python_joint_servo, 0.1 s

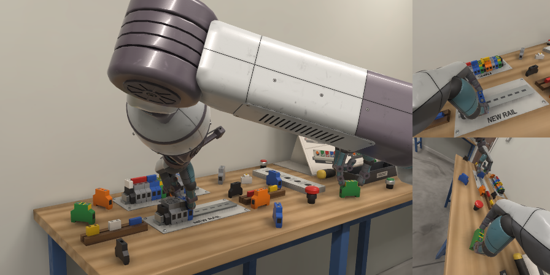R joints 117 57 -82 110 98 -55 -21, 706 -150 55, 2 3 -100, 36 93 4, 23, tips 21 26 153, 23 84 155, 9 54 93. L joints -8 116 25 111 66 -26 77, 762 372 53, 11 -33 -94, -98 -18 -5, 20, tips 23 -29 153, 23 -83 153, 9 -56 79. Torso joints 291. Camera -261 860 451, 86 -46 -20, -47 -88 2
right.servo_j([2.041, 1.002, -1.437, 1.913, 1.714, -0.957, -0.365])
right.gripper.move(0.023)
right.move_thumb(0.021, 0.026, 0.153)
right.move_index(0.023, 0.084, 0.155)
right.move_middle(0.009, 0.054, 0.093)
left.servo_j([-0.137, 2.022, 0.429, 1.942, 1.155, -0.449, 1.342])
left.gripper.move(0.020)
left.move_thumb(0.023, -0.029, 0.153)
left.move_index(0.023, -0.083, 0.153)
left.move_middle(0.009, -0.056, 0.079)
torso.move(0.291)

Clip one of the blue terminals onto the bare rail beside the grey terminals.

right.servo_j([2.041, 0.994, -1.437, 1.902, 1.716, -0.960, -0.368])
right.gripper.move(0.006)
right.move_thumb(0.021, 0.031, 0.153)
right.move_index(0.023, 0.079, 0.155)
left.servo_j([-0.174, 2.035, 0.430, 1.930, 1.150, -0.437, 1.356])
left.gripper.move(0.004)
left.move_thumb(0.022, -0.040, 0.151)
left.move_index(0.024, -0.076, 0.153)
left.move_middle(0.009, -0.056, 0.080)
torso.move(0.289)
